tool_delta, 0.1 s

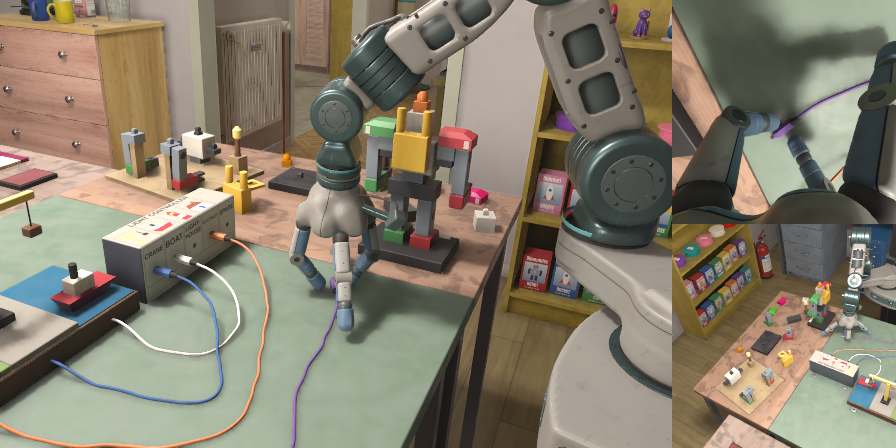R 10 441 776, -1 100 9, -99 0 -14, 22, tips 0 -21 157, 124 0 138, 0 20 157, -124 0 139. Base. Camera 460, 1 41 91, 100 -3 0

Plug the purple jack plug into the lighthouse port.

R501499503500500503501t500500500i499500500m500501500r500500500 B500500500
